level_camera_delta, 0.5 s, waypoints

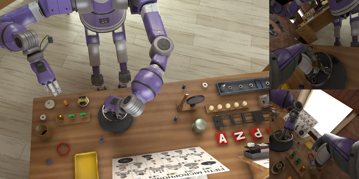R -313 904 476, 10 98 -19, 47 -21 -85, 36, tips 15 21 124, 24 72 125, 6 72 125, -10 40 66. L -65 1047 442, -1 100 0, 85 1 -53, 20, tips 16 -29 124, 24 -64 125, 6 -64 125, -10 -43 56. Base. Camera 1147, 2 89 46, 100 -3 0

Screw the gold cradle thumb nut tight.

R499500500500500500501t500500500i500500500m500500500r500500500 L499499500501522499486t498487497i499507498m500506498r500500500 B500500500
